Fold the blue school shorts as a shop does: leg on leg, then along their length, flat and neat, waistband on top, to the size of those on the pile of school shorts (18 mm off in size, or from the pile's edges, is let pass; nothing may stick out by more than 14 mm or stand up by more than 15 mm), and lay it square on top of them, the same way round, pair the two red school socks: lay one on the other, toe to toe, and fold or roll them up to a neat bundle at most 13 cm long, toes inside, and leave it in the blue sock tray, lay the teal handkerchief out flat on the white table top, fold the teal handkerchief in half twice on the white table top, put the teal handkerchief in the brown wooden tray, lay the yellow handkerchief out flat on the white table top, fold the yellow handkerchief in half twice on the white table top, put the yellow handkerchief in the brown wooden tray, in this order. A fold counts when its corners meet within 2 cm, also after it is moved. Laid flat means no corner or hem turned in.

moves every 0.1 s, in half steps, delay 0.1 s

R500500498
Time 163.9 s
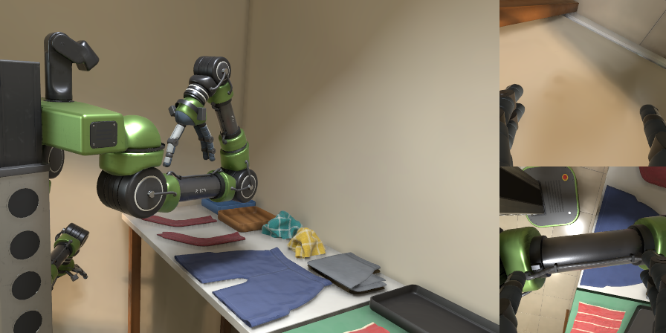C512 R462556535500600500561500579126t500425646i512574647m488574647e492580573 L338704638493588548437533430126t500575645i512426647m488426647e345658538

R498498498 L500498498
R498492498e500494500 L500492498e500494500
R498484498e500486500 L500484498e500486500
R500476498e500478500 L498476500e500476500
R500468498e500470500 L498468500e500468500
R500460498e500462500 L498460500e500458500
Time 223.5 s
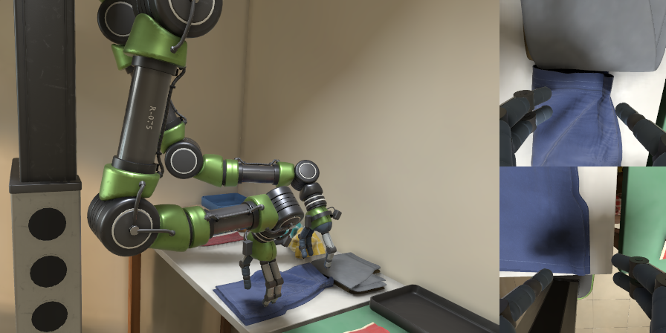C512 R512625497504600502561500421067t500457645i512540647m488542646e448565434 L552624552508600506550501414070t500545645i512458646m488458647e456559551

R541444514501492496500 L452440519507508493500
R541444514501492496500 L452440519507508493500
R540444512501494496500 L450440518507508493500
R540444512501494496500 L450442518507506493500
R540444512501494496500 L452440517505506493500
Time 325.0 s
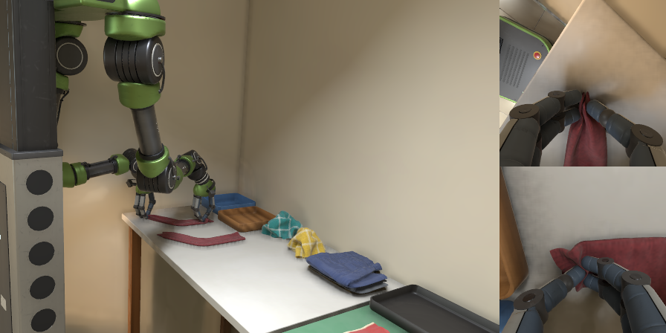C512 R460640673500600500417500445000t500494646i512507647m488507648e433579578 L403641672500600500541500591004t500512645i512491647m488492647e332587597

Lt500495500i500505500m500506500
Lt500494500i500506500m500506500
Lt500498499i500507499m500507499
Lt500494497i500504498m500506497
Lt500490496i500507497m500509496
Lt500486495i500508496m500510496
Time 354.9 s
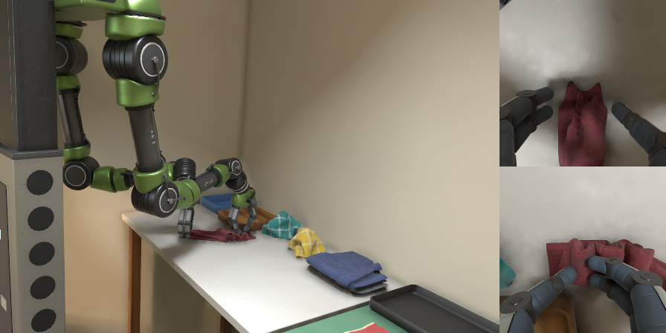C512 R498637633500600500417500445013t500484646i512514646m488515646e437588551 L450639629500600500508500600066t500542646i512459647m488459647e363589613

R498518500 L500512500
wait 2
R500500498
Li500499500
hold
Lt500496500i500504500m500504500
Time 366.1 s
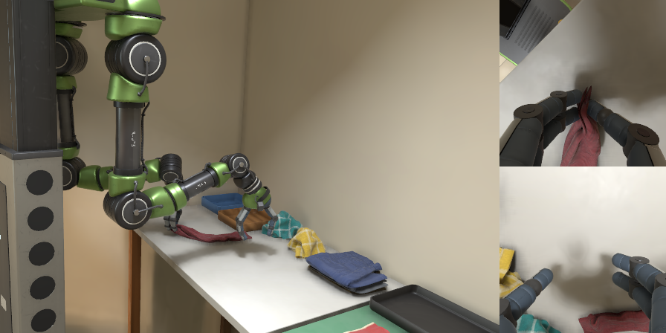C512 R511623589506600504403507476076t500453646i512545647m488545647e423590532 L437636631492600501522500597003t500511646i512492648m488492648e351590613

R518492471498500502500t500483499i500517499 L510480497505498517500
R518494471498500502500 L512478496505500517500
R518496471498500502500t500496500 L512478496503500518500
R516496469498500502500i500502500 L516478498503500518500
R514498470496500503500 L518478497503500518500
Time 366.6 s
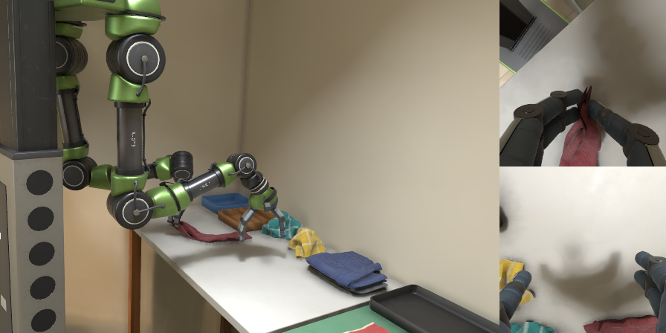C512 R515622583504600503403505476118t500432645i512567647m488567647e424590533 L440631630479598504522501598003t500511646i512492648m488492648e361589613

R511498468496500503500 L519480495503500518500
R509498468497500505500 L521478495503500518500
R509498466 L525480494505500519500
R507498467497500505500 L529480494505500519500
R507498469 L531486493503500520500
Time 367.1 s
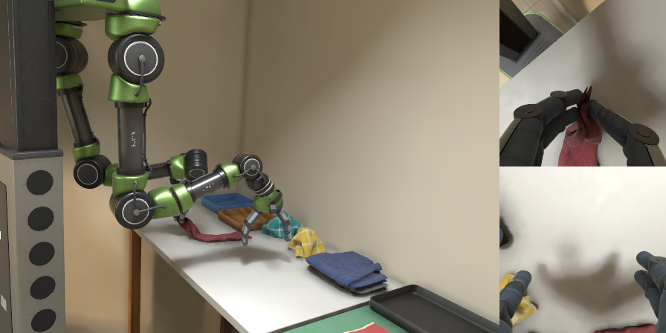C512 R518622576501600501403502476119t500432646i512568647m488567647e425590534 L445627629466594506522501598003t500511646i512492648m488492648e373587612

R506498471498502502500 L531488493503500518500
R504498473498504500500 L531492493503500518500
R501498478500504500500 L533492493504500516500
R499498480500504500500 L534494495502500516500
R499498482500504500500 L532494495502500514500
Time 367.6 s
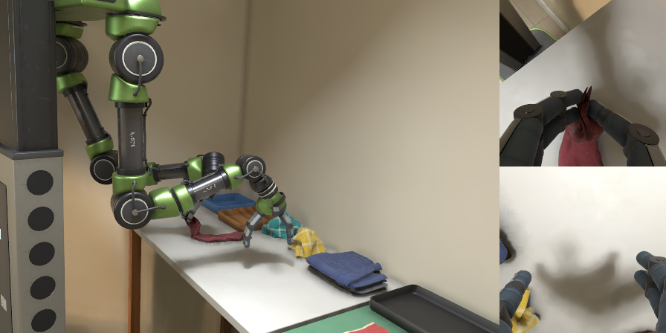C512 R519622570500600500402500478119t500432646i512568647m488567647e425590534 L452625628453588509521502598003t500511646i512492648m488492648e387582611

R498498486 L526496496502500512500
R497498490 L519498495502500510500
L510498497
L504498499
hold
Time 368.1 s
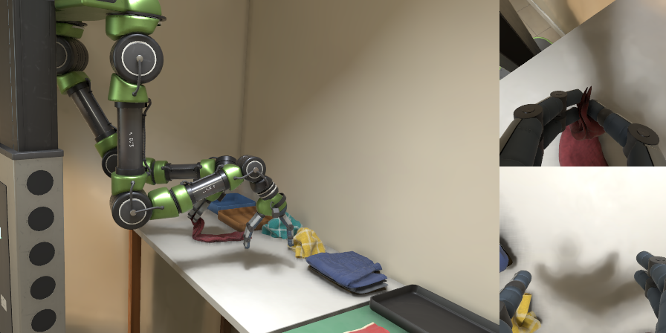C512 R519622567500600500402500479119t500432646i512568647m488567647e424590533 L457625627446584510521502598003t500511646i512492648m488492648e396577610

hold
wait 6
R491498497500502500500 L502500500
R487498494500504500500 L508500499500502500500
R480500489500506500500 L518502497
R473498484500506500500 L522502497498504502500
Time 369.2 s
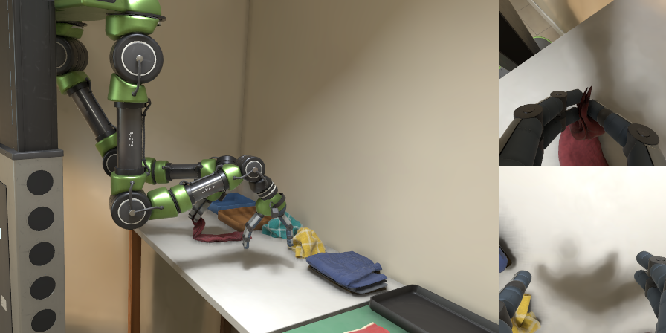C512 R518622567500600500402500480119t500432646i512568647m488567647e424590533 L457625627446584510521502598003t500511646i512492648m488492648e397577610

R471498482500506500500 L524504496
R469498482500506500500 L526504496498504502500
R471500482500506500500 L524506498498504500500
R471498482500506500500 L524506498496504501500
R471498480500506500500 L522508499498504500500
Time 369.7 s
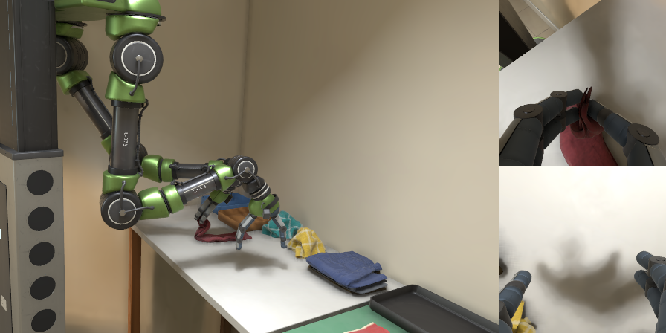C512 R513622563500600500401500485119t500432646i512568647m488567647e418590531 L463626626445583510524504597003t500511646i512492648m488492648e403573609

R469498482500506500500 L522508499498502502500
R469498482500506500500 L520510497
R469498482 L520510499500500502500
R471498480500504500500 L518512499500500502500
R471498482500504500500 L516512500500500502500
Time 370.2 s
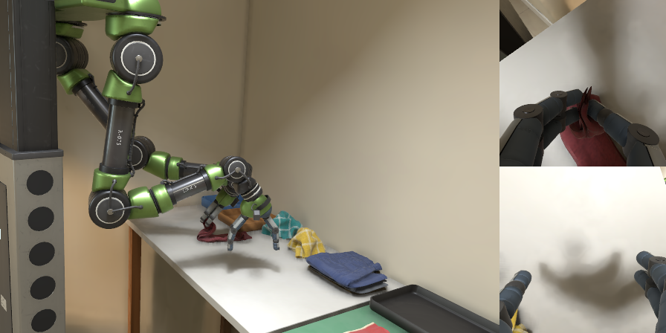C512 R507622560500600500401500489119t500432646i512568647m488567647e411589529 L468628626444582510525505597003t500511646i512492648m488492648e410568609

R475498484500504500500 L514512498500500502500
R480498489500504498500 L508510499
R487500492
L500502500
L500498500500500500500
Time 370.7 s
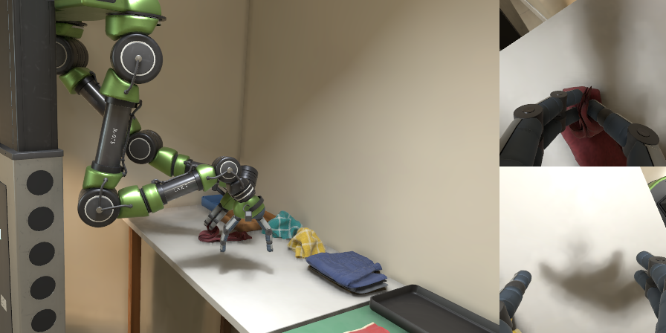C512 R502622556500600500400500492119t500432646i512568647m488567647e406587527 L471631626442581510525505597003t500511646i512492648m488492648e415563609

L498498500
hold
hold
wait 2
L496498501
hold
